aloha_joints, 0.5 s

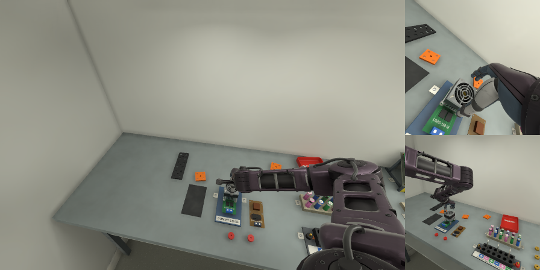R joints 47 65 -87 104 18 -60 106, 452 -320 118, 5 6 -100, 82 -58 0, 74, tips 13 -4 105, 20 83 105, 5 83 105, -9 34 55, -18 32 50. Torso joints 878. Base. Camera 128 -38 757, 69 -30 -66, -41 -91 0
[0.826, 1.126, -1.517, 1.824, 0.307, -1.042, 1.846, 0.92, 0.013, -0.004, 0.105, 0.020, 0.083, 0.105, 0.005, 0.083, 0.105, -0.009, 0.034, 0.055, -0.018, 0.032, 0.050, 0.878, 0.000, 0.000, 0.000]

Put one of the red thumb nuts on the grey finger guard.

[0.839, 1.142, -1.508, 1.852, 0.328, -1.060, 1.830, 0.91, 0.013, -0.005, 0.105, 0.019, 0.084, 0.105, 0.005, 0.076, 0.105, -0.009, 0.034, 0.055, -0.017, 0.032, 0.049, 0.878, 0.000, 0.000, 0.000]
